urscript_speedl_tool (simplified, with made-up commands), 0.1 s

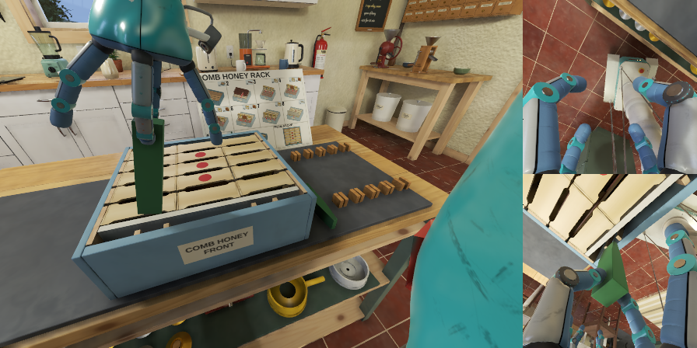R -128 84 214, -25 96 -9, 31 -1 -95, 15, tips 0 -14 122, 76 0 122, 0 15 122, -76 0 121. L -355 146 -47, 1 100 0, -11 1 99, 68, tips 0 41 123, 41 0 123, 0 -41 123, -41 0 123. Base. Head -46 34. Camera 358, 0 56 83, 100 0 0

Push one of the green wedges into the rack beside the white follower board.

right: speedl(in_tool([-0.003, 0.007, 0.059, 0.00, 0.00, 0.00]), a=5)
right: rq_move(253)
right: set_thumb([0.000, 0.000, 0.000])
right: set_index([0.000, 0.000, 0.000])
right: set_middle([0.000, 0.000, 0.000])
right: set_ring([0.000, 0.000, 0.000])
left: speedl(in_tool([0.000, 0.000, 0.000, 0.00, 0.00, 0.00]), a=5)
left: rq_move(117)
left: set_thumb([0.000, 0.000, 0.000])
left: set_index([0.000, 0.000, 0.000])
left: set_middle([0.000, 0.000, 0.000])
left: set_ring([0.000, 0.000, 0.000])
set_base([0.000, 0.000, 0.00])
set_head([0.00, 0.00])
